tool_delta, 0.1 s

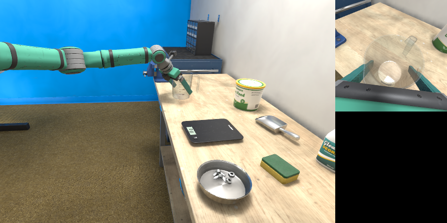R 96 400 1125, 51 77 39, 61 0 -79, 128. Camera 454, 1 44 90, 100 -3 0

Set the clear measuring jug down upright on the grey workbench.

R500500488
